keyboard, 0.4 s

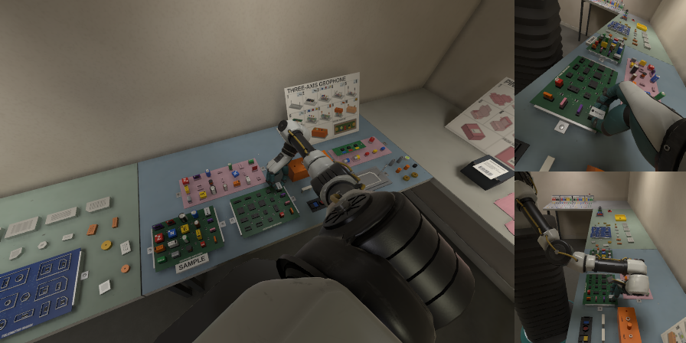R 89 694 475, 10 94 -33, -93 -3 -37, 16, tips 15 32 124, 23 63 125, 7 62 125, -10 42 56, -22 42 51. Base. Head -41 52. Camera 737, 0 79 62, 100 0 0

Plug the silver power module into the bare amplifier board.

> a1 f2 q1 x15
